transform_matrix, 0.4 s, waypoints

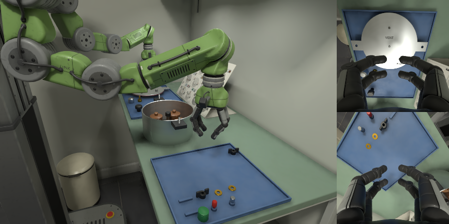R 500 -290 146, 0 0 -100, -71 70 0, 24, tips 18 -20 146, 18 20 146, -18 20 146, -18 -20 147. L 503 527 149, 0 0 -100, 100 -1 0, 24, tips 18 20 131, 18 -20 131, -18 -20 131, -18 20 131. Base. Camera 204 -789 465, 28 87 -41, 95 -31 -1
right matrix: -0.700 -0.714 -0.001 0.500 -0.714 0.700 -0.002 -0.290 0.002 0.000 -1.000 0.146; gripper: 0.024; thumb: 0.018 -0.020 0.146; index: 0.018 0.020 0.146; middle: -0.018 0.020 0.146; ring: -0.018 -0.020 0.147
left matrix: 0.008 1.000 -0.004 0.503 1.000 -0.008 -0.002 0.527 -0.002 -0.004 -1.000 0.149; gripper: 0.024; thumb: 0.018 0.020 0.131; index: 0.018 -0.020 0.131; middle: -0.018 -0.020 0.131; ring: -0.018 0.020 0.131
base: 0.000 0.000 0.000

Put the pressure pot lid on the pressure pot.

right matrix: -0.700 -0.715 -0.002 0.501 -0.715 0.700 -0.002 -0.290 0.003 0.000 -1.000 0.146; ring: -0.018 -0.019 0.147
left matrix: 0.009 1.000 -0.003 0.487 1.000 -0.009 -0.001 0.522 -0.001 -0.003 -1.000 0.061; index: 0.018 -0.021 0.131; middle: -0.018 -0.021 0.131; ring: -0.018 0.020 0.130
